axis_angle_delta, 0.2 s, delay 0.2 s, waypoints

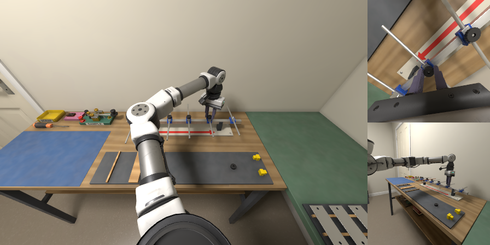R 817 -141 910, 0 -1 -100, 51 86 -1, 25. Base. Head 0 42. Camera 254 0 1368, 74 0 -67, 0 -100 0

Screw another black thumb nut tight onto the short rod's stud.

position: 0.0 0.0 0.1; rotation: 0.07 -0.01 -1.00 2.8; gripper: 3.3
base: -0.1 0.0 0.0
head: 0.3 0.0
